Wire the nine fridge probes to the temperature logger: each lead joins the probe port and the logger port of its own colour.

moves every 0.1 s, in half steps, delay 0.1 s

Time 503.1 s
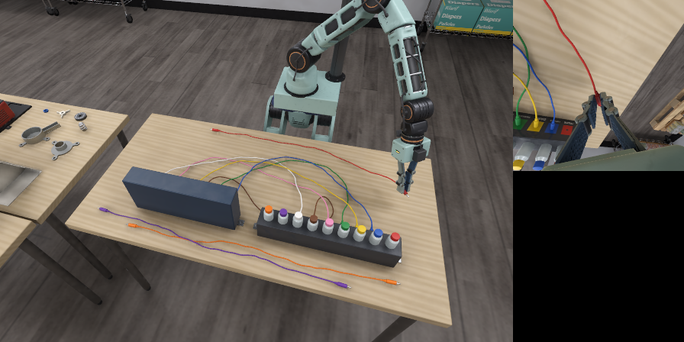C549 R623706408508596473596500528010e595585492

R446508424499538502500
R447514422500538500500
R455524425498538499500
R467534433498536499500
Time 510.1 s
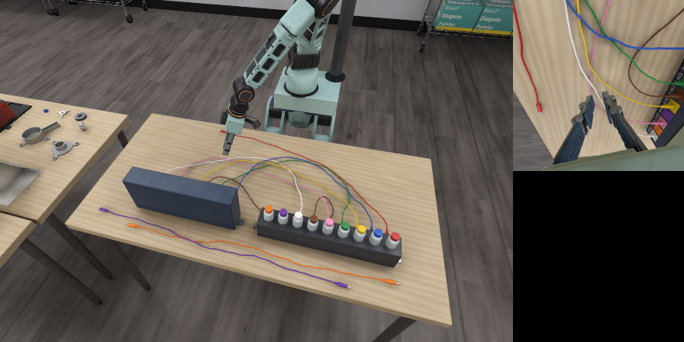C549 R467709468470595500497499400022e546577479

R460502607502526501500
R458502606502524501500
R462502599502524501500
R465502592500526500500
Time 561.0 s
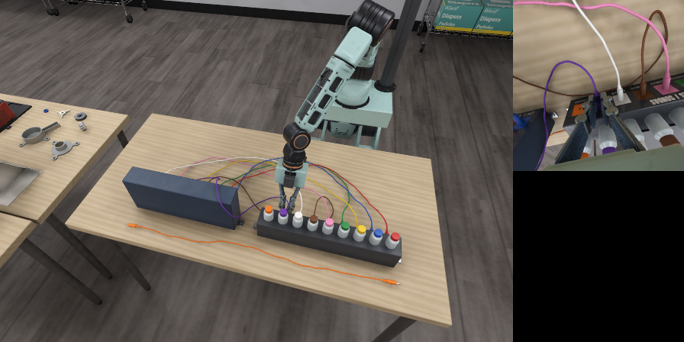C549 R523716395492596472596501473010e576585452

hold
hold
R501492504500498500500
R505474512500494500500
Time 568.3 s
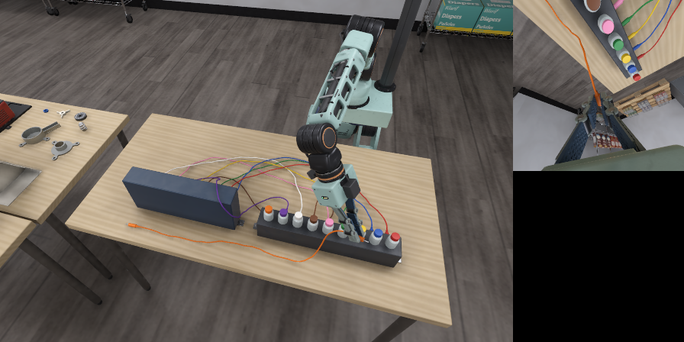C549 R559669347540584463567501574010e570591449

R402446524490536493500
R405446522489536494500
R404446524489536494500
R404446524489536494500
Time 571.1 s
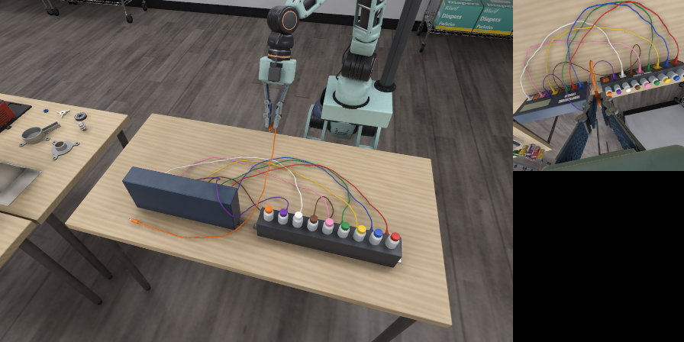C549 R513650433490593464596501473010e589560506

R533596502509498497500
R512600475
R497602457504500499500
R487600450
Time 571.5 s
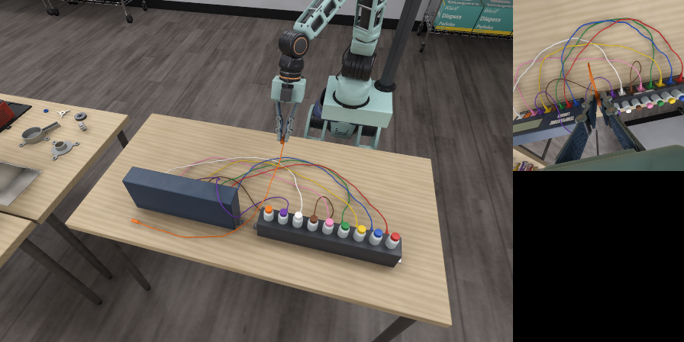C549 R521669435492595470597500474010e588560502

R484596445
R484596445500500500500
R485594443e455544410
R483590440
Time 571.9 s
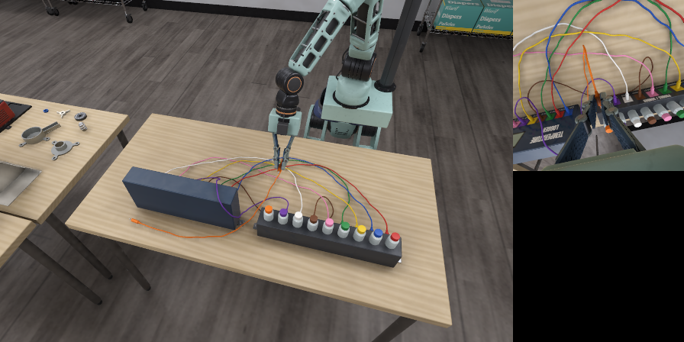C549 R518691423492596472597500474010e578567481

R484582438
R481574440
R484558445
R489540457
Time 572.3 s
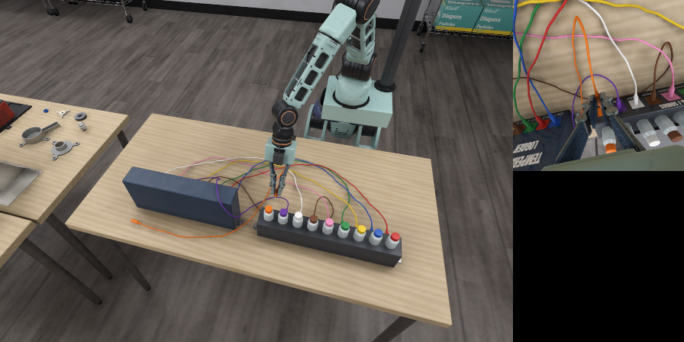C549 R515710410492596473597500474010e568578464

R493522470
R496508486500502500500
hold
hold
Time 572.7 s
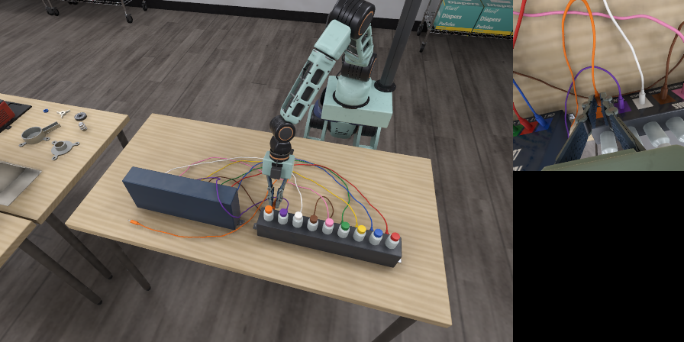C549 R513716404492596473596500474010e565584459

hold
hold
hold
hold
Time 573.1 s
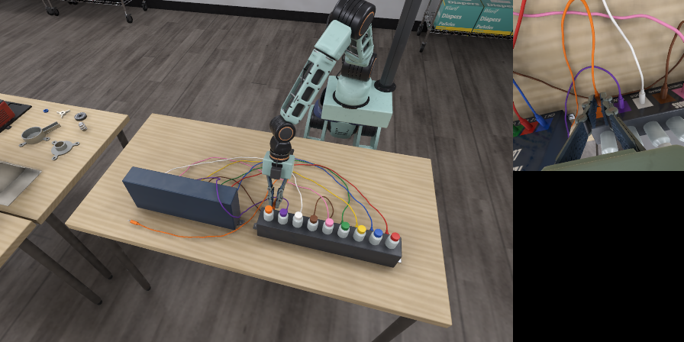C549 R513716404492596473596500473010e565584459

hold
R495500494
R493500487498502499500
R495500488
R497500491
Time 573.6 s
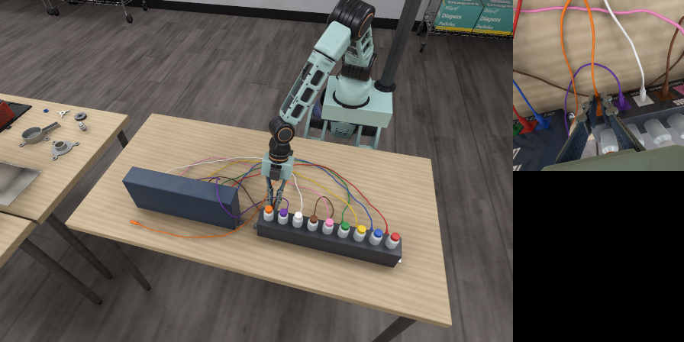C549 R512716402492596472596500473010e565584458

R497500491
R497502491
R498500493499500502500
hold
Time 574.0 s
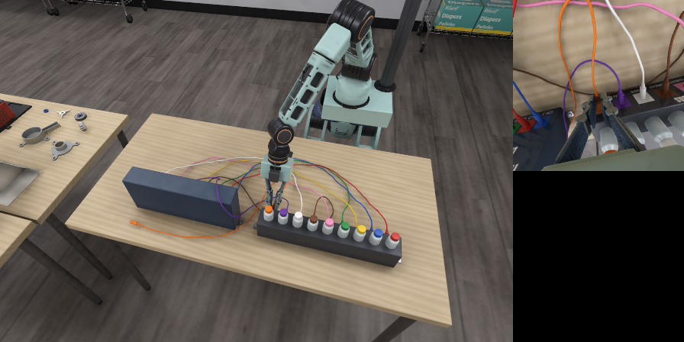C549 R512716401492596472596500473010e565585457

hold
hold
R495500488
R494500479
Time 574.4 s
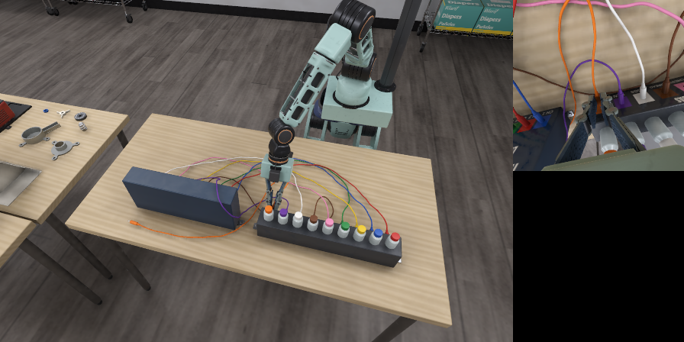C549 R512716401492596472596500472010e565585457

R491500474
R491500470
R493500470
R493498481
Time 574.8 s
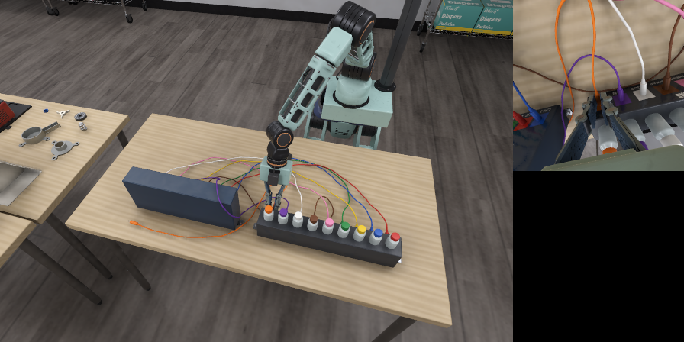C549 R511716398493596474596500472011e565587454

R497498491
R498498499
R499498502
R499498502
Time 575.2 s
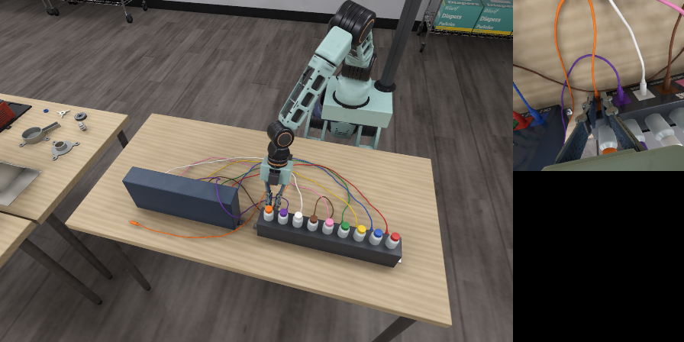C549 R511716398492596472596500472010e565587455

R499498502
hold
hold
R499498502500500500511
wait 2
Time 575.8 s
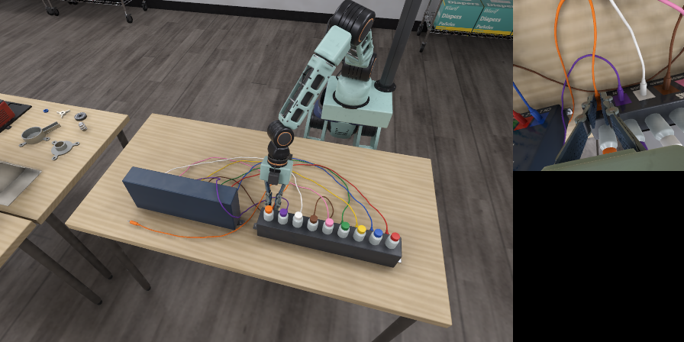C549 R511716398492596472596500472016e565586456

R502500501
R503494503500502500500
R503480509500506500500
R504462514499514497500
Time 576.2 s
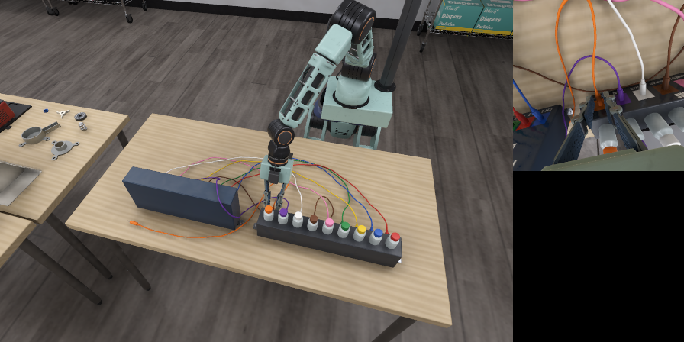C549 R511715399491596472596500471022e565586456

R505444516499524497500
R505432516499532497500
R508426513497536495500
R506424508497536495500
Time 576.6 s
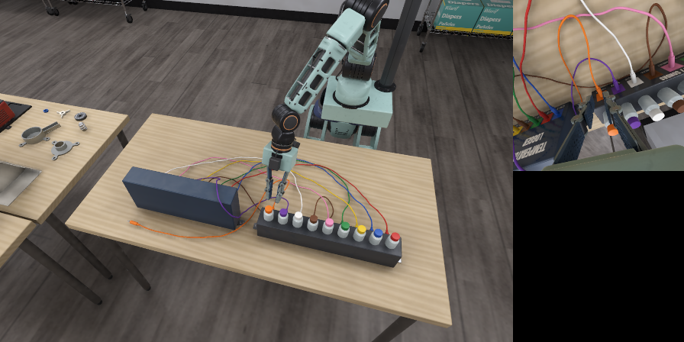C549 R513702403488595473588498453022e573579461

R507424504497536495500
R509422499497538497500e553478517
R508424494497538497500e550482514
R510430480497538497500e544492506
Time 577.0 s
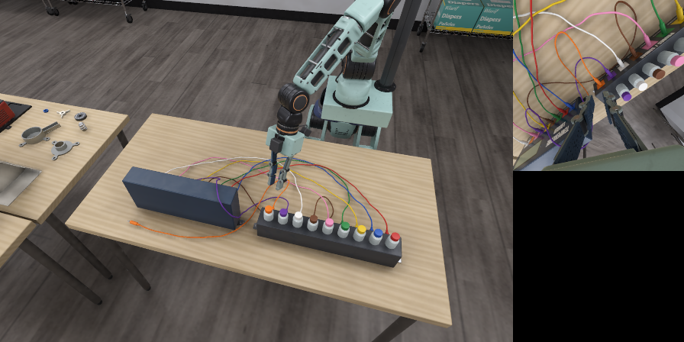C549 R514685403483595474572494430022e584573466

R510444463497536497500e537504489
R510462442497536497500
R510486430496538499500
R510500423494538498500
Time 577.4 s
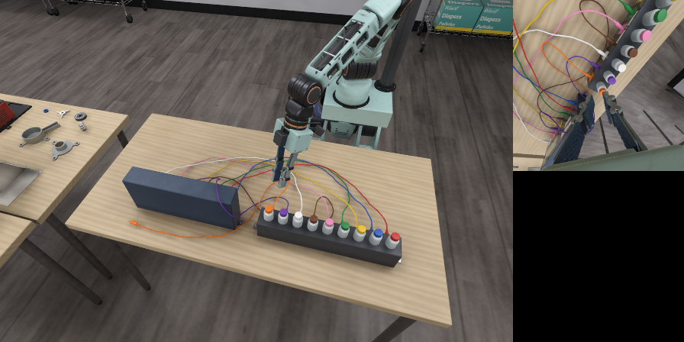C549 R516674394478595477549490414022e592573464

R510504423494538498500
R507504425494538500500
R512506422494536500500
R510506423494538500500
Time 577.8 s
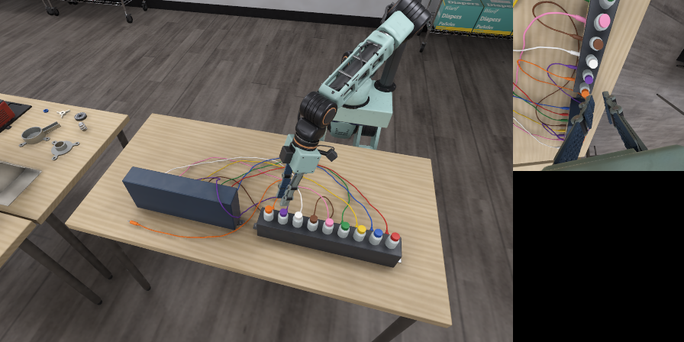C549 R518675377473594481523487404022e598583451

R509506425494538500500
R510504428494536500500
R510504434494536500500
R507504445494532500500
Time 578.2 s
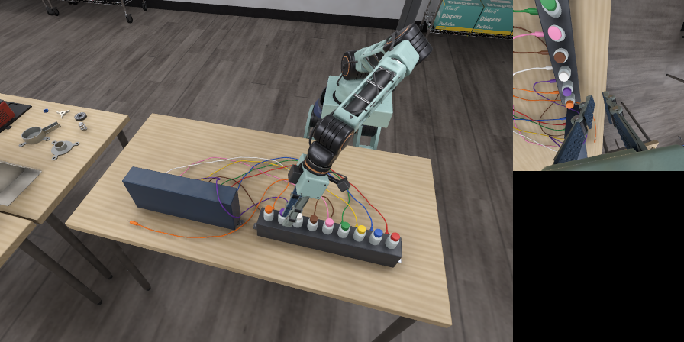C549 R521676361468594486495483402022e599596439

R505504458495524503500
R503502476497514501500
hold
R499500497
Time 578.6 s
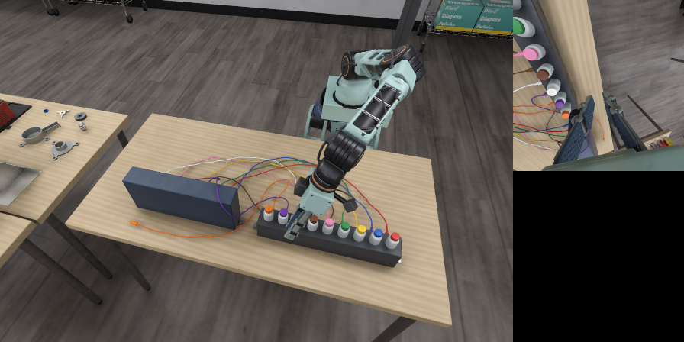C549 R522676353465593489480481404022e597606432

hold
R500500500
hold
B500498500
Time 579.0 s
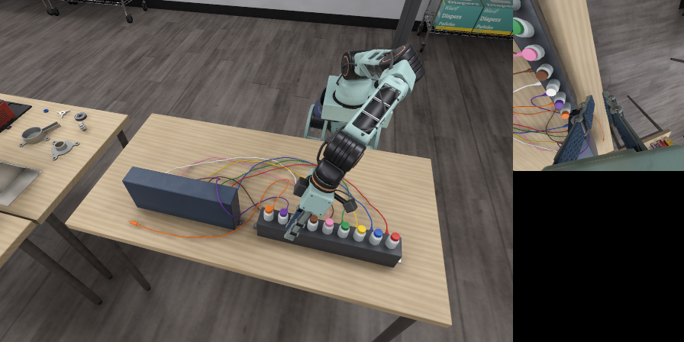C549 R522676353466593489480481404022e597606432

B500495500
B500492500
B500490500
B500488500
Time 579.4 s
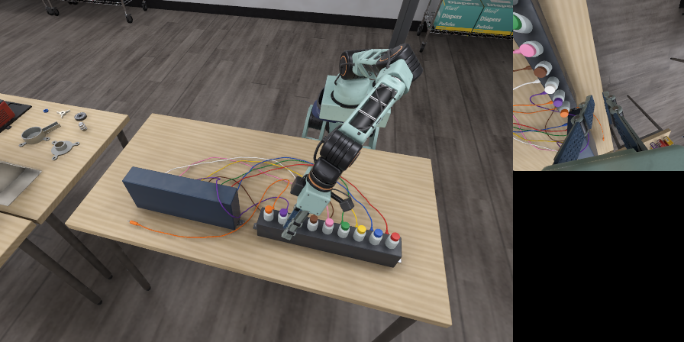C549 R519676354465593489480481404022e595606433

B500486500
B500483500
B500480500
B500479500
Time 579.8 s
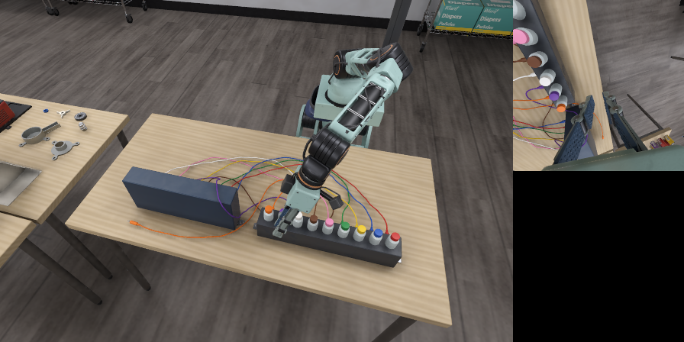C549 R513676356465593489480481404022e589606435

B499477500
B499475500
B500472500
B500470500
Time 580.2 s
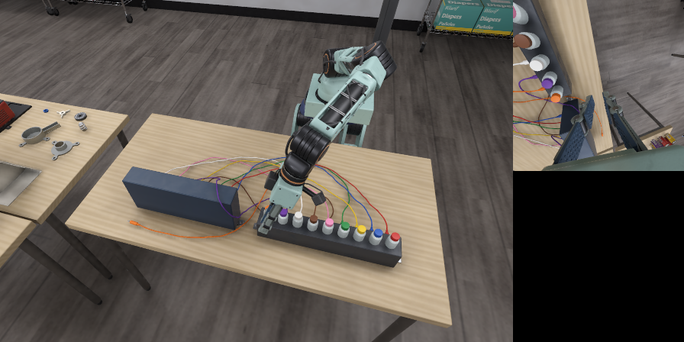C549 R503676359465593489480481404022e580606437

B500469500
B500468500
B500466500
B500465500
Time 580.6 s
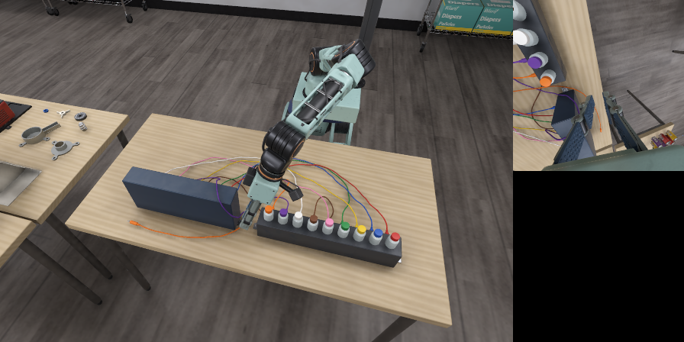C549 R489676362465593489480481404022e567606441

B499464500
B499463500
B500462500
B500461500
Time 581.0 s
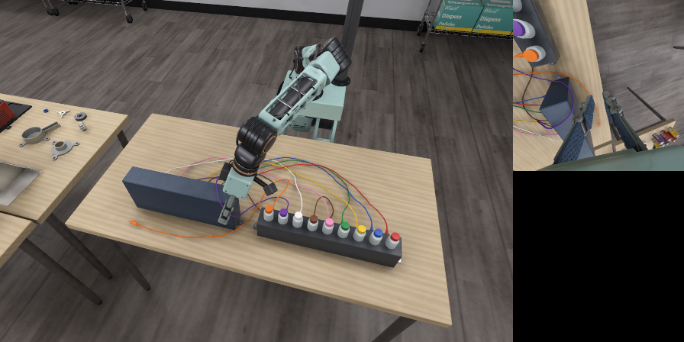C549 R474676367465593489480481404022e552606445

R500502500500502500500 B500461500
R500500500 B499461500
B499460500
B500459500
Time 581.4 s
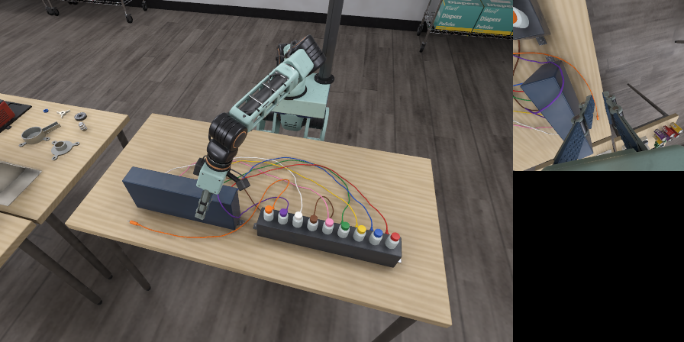C549 R457676371465593489479481404022e535607450

B500460500
B500461500
B500461500
B500462500
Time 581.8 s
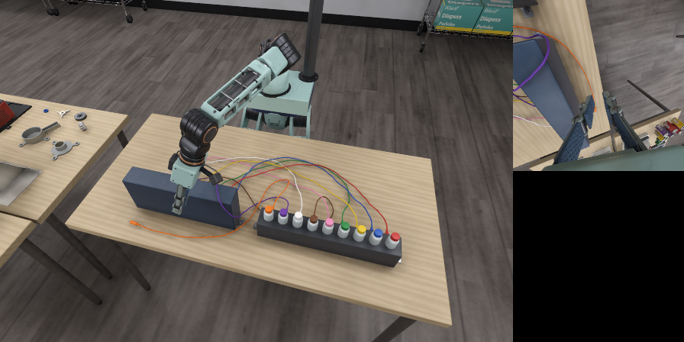C549 R440676376465593489479481404022e518607455

B499463500
B499463500
B500464500
B500465500
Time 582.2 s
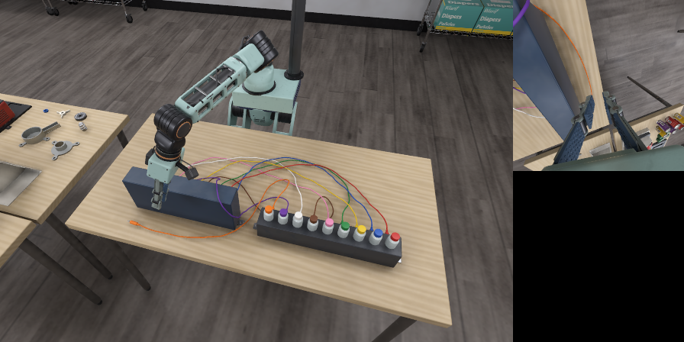C549 R424676381465593489479481404022e502607459

B500467499
B500469499
B500471500
B499472501
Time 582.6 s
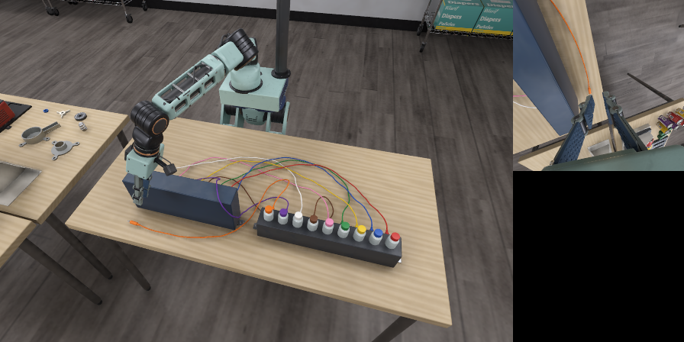C549 R410676385465593489479481404022e487607463

B499473500
B500475500
B500477500
B500479500
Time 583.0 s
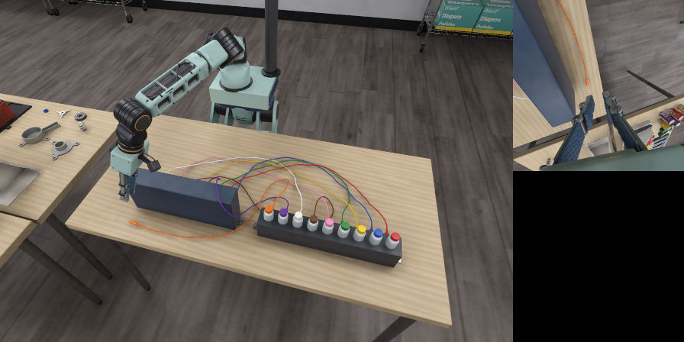C549 R399676388465593489479481404022e476607466

B500482500
B500485500
B500487500
B500489500
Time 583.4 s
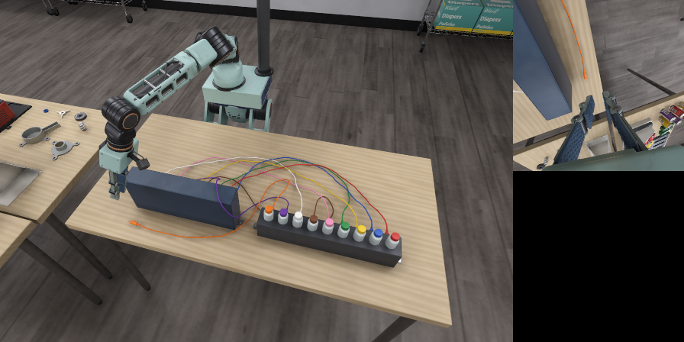C549 R392676390465593489479481404022e468607469

B500491500
B500494500
B500496500
hold
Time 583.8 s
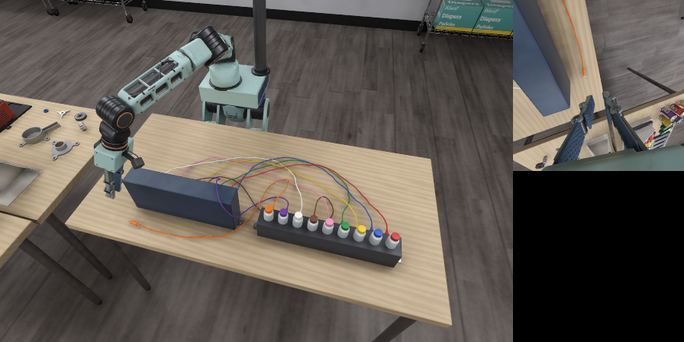C549 R389676391465593489479481404022e465607470

hold
hold
R500526500504500499500
R498556499509500499500
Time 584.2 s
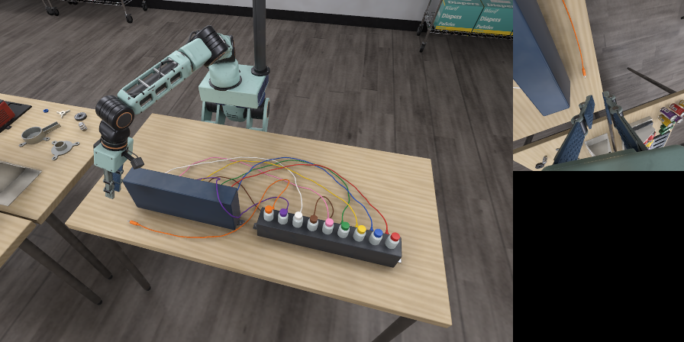C549 R389677391465593489479481404022e464607470

R499588496513500498500
R499602496516500497500
R499600497516500495500
R499592497516500495500
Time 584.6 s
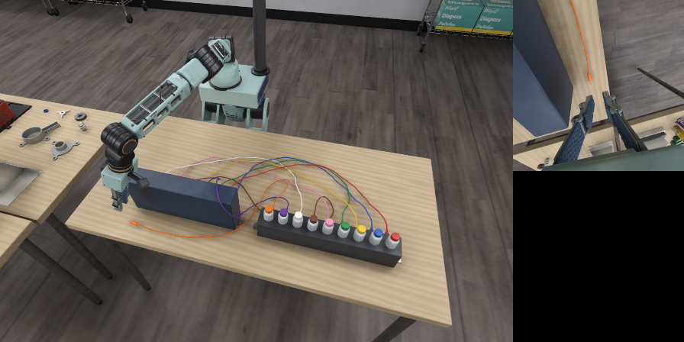C549 R388696390467594500479492403022e460618465

R499570497511500497500
R501550498507500498500
R501524498
R500508500
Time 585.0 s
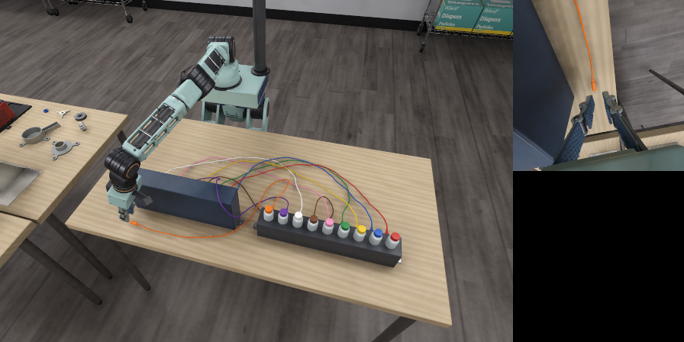C549 R388710390469595507479501402022e452632461

hold
hold
hold
R501516504500514500500
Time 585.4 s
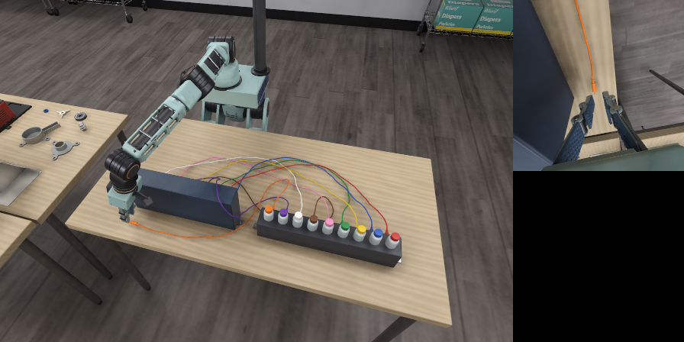C549 R388710390470595507479500402022e452633461

R501534509497528501500
R498544512497522501500
R499542510498510499500
R500540506
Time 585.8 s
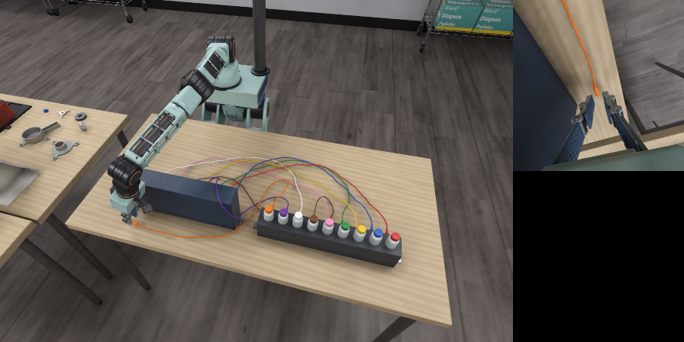C549 R388717392470595510465499406022e451636461

R499538502
R500528500
R500518500
R500508500
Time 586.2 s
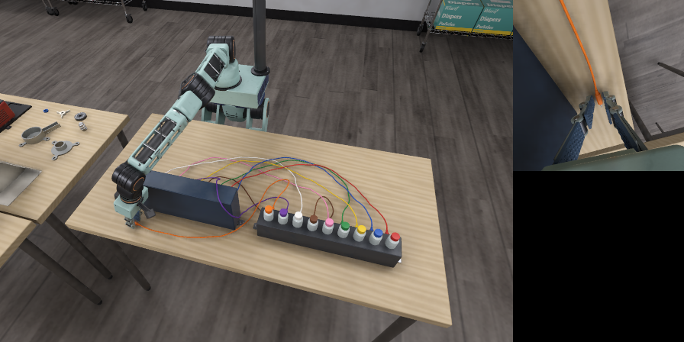C549 R388724392471595510465499406022e451640460

R500502500
hold
hold
hold
R500504500
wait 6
R500506500500500500478
hold
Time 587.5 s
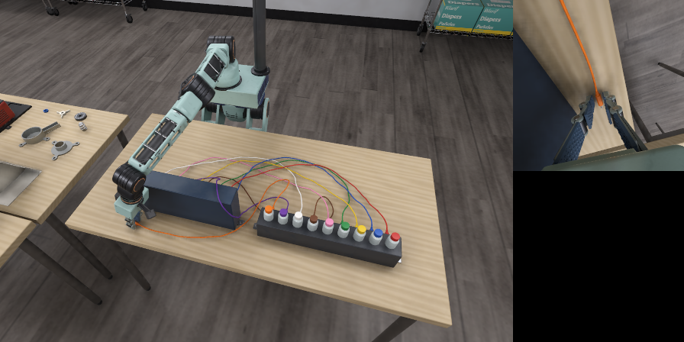C549 R388725392471595510465499406022e451640460

hold
R499504497
hold
hold
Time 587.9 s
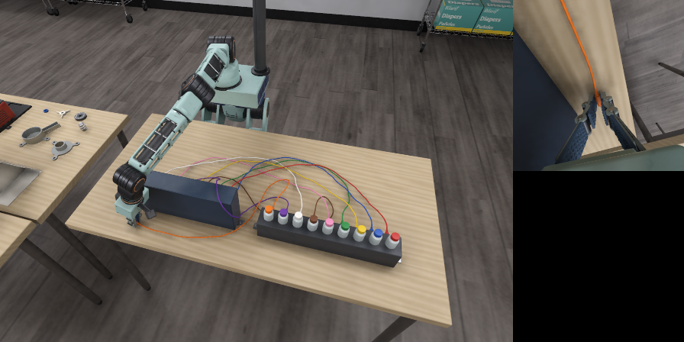C549 R388725393471595510465499406011e451641460

R501490498
R503468497
R509438497
R518414497501498503500e522460503
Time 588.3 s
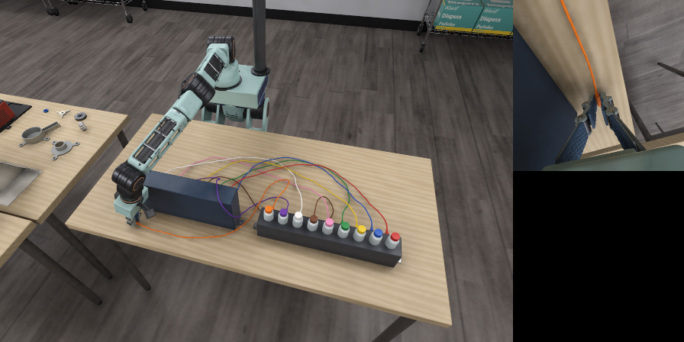C549 R389722392471595510465499406010e451639460

R527402494501494503500
R534398492503488505500
R543398489504484508500
R554402488505478510500
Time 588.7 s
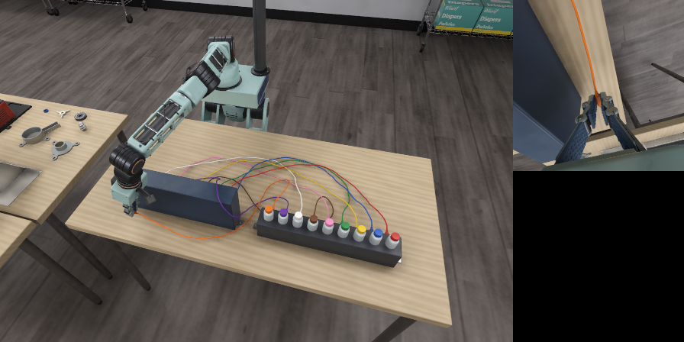C549 R394702391468594509469499405010e458628462

R564410484505472512500
R575416482503468511500
R582432480503468511500
R589442476503464511500
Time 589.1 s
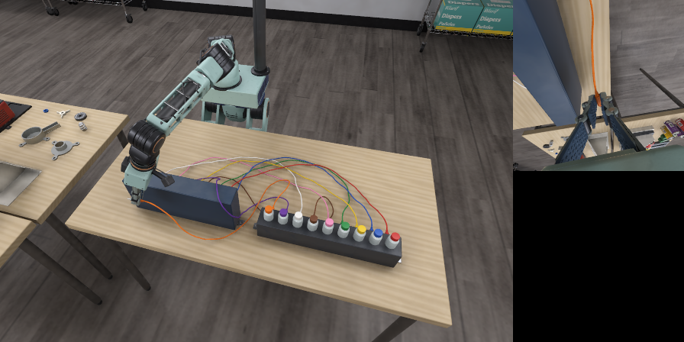C549 R408682387460591504489499401010e471616466

R594450475501462511500e577470528
R595454478499464510500
R598456476499464510500
R596458476499462510500
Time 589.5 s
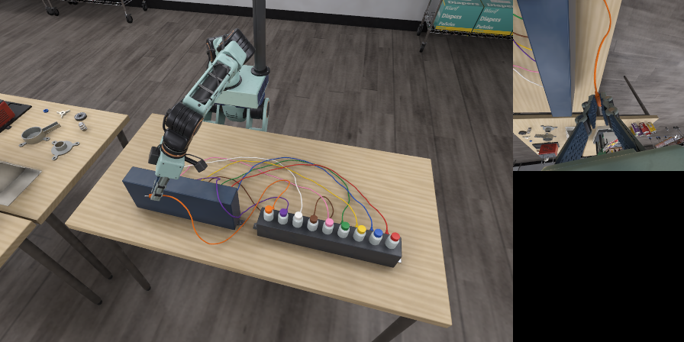C549 R428670382453588492517500401010e487609472

R596458476498462508500
R593456477496464507500
R593456477495464509500
R595458478495462509500
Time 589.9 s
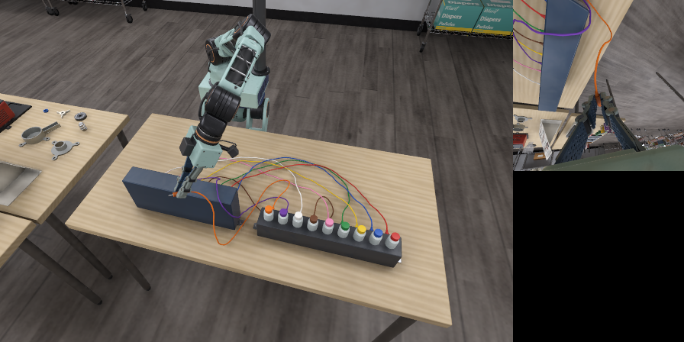C549 R449661377451584476544500410010e498603480

R595456478495462509500
R593456477493464508500e531482535
R594458481494462506500e528482536
R594460488494462505500
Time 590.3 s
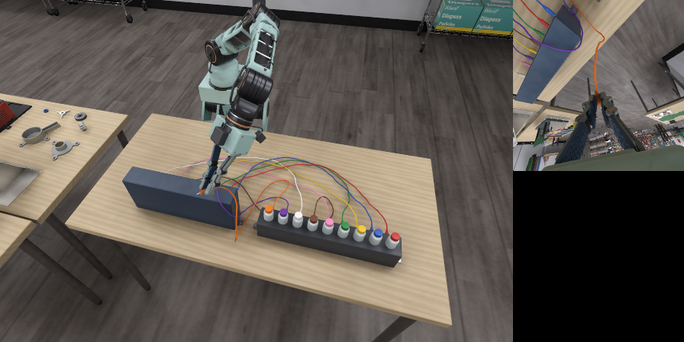C549 R469651372455579459567501426010e506598488

R582472513500464500500
R570492551509468492500
R555508585518472489500
R537520602523478486500
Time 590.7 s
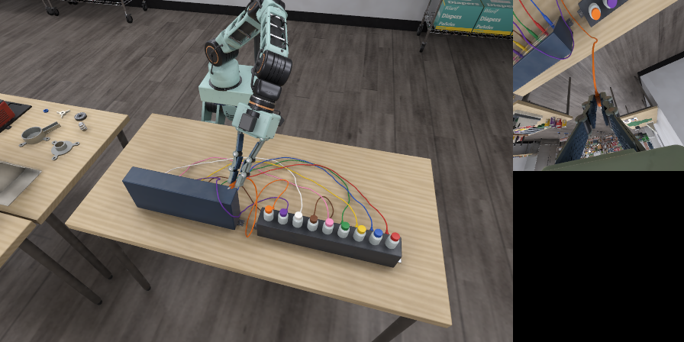C549 R488646375467580449585501447010e508589499

R527530607528484486500
R521534605529486488500
R507536605526486489500
R485540602521488492500e463460549
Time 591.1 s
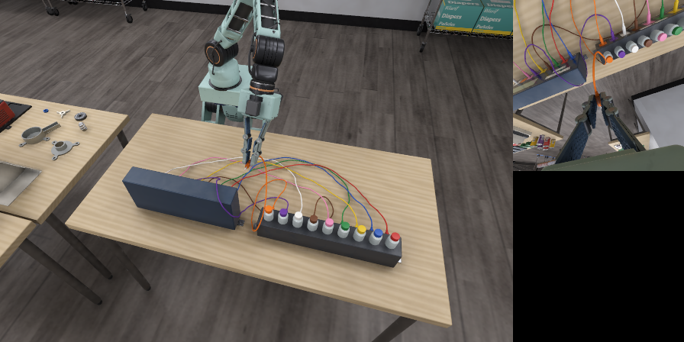C549 R495651398482590460592501460010e502577513

R458540594516490495500
R441544582511494497500
R425544573506496500500
R420542567502496501500
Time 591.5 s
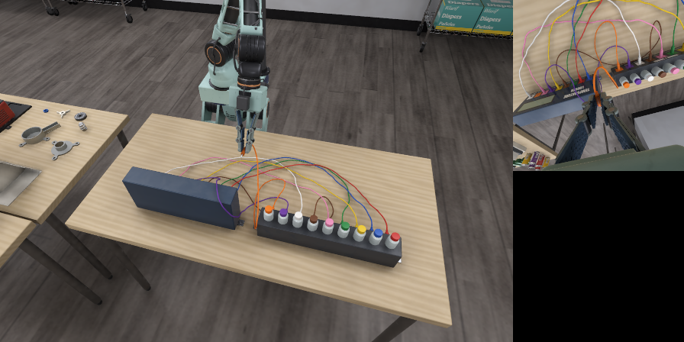C549 R487660419489595469595500468010e492568524

R419540565502496501500
R416542566502498501500
R416544561502498501500
R414546555502496501500
